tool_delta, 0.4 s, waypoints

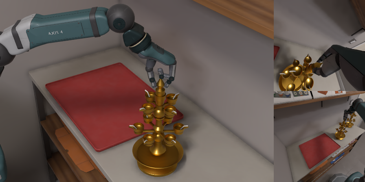R 72 616 976, 0 100 0, 100 0 -5, 10, tips 15 28 125, 16 63 125, 7 44 70. Base. Camera 930, 0 55 83, 100 0 0

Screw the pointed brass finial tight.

R500500498500500500502t488501500i511501500m500500500 B500500500
